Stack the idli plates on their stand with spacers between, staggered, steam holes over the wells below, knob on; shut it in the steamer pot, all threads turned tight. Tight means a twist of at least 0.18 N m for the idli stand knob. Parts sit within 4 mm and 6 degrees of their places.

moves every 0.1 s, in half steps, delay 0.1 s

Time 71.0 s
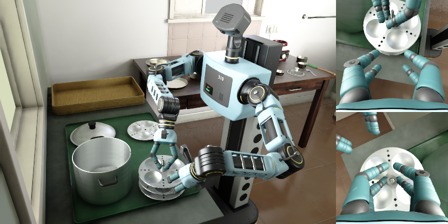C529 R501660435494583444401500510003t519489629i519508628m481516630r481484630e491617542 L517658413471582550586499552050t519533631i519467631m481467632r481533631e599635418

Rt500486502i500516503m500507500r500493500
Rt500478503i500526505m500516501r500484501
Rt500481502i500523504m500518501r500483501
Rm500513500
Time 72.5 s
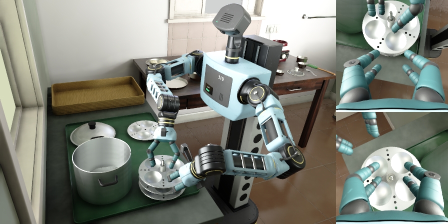C529 R501658437494583444401500510050t519467631i519533631m481533631r481467631e489616544 L517658415471582550586499552050t519533631i519467631m481467632r481533631e600635418

R471452612 L520498628
R467448626500498500500 L517498643
R466448634500496498500 L507498649
R462454639500492498500 L498500653502502500500
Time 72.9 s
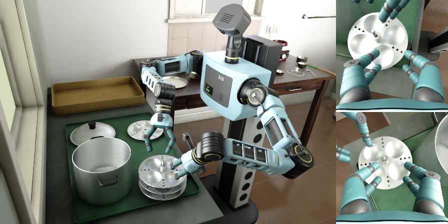C529 R496652453494582443401500510050t519467631i519533631m481533631r481467631e481614558 L520658432470582549585500552050t519533631i519467631m481467632r481533631e608636418

R462462643502484498500 L486498653
R461472645502476500500 L476498652
R461482645502468500500 L468498653
R461490645500462500500 L464498652500500502500
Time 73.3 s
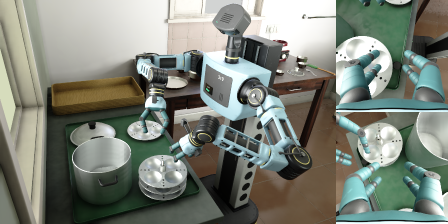C529 R491646471497582443400500505050t519467631i519533631m481533631r481467631e475613579 L519658453471582549586500552050t519533631i519467631m481467632r481533631e606639420

R461496647500458498500 L460500651
R461498647500456498500 L456502648
R461504647500458498500 L451510645e382550549
R461512645500460500500 L444520639e384546560
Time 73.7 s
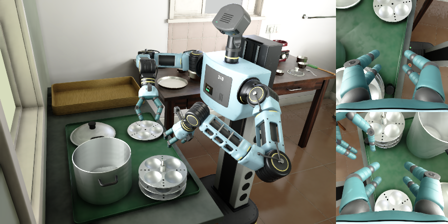C529 R485644493508582443401500486050t519467631i519533631m481533631r481467631e476616602 L513659475471582549586500552050t519533631i519467631m481467632r481533631e591646423

R462526641500466500500 L433534633e388542569
R465542638500472500500 L425544623e397536573
R467558630 L423550612
R467574626502490498500 L427552598
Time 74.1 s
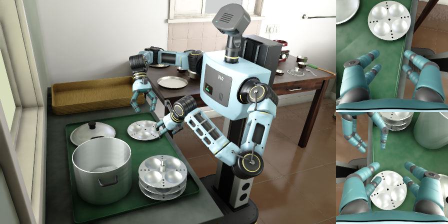C529 R478647518520581445406499465050t519467631i519533631m481533631r481467631e484617622 L502663499471582549586500551050t519533631i519467631m481467632r481533631e574653432

R471582621 L439544579
R472586617 L452534559
R473584609 L471522537
R478578599
